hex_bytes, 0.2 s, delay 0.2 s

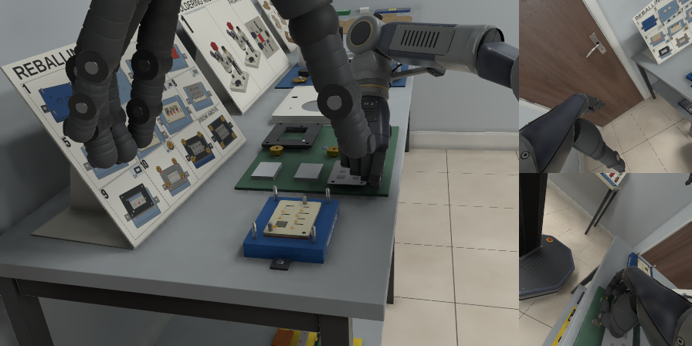R 152 382 760, 0 100 1, -29 1 -96, 0, tips 17 36 106, 18 58 108, 7 44 67, -10 40 59, -21 40 54. L -20 88 247, 0 100 0, 96 0 -29, 96, tips 15 12 123, 21 -106 124, 4 -106 125, -13 -107 122, -28 -104 102. Base. Camera 390, -4 41 91, 100 9 0

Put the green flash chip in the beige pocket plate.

7F680E72F800800800FFF8008008008008008008008008008008008007F98087F4800800800800800800000800800800800800800800800800800800800800800800800800800
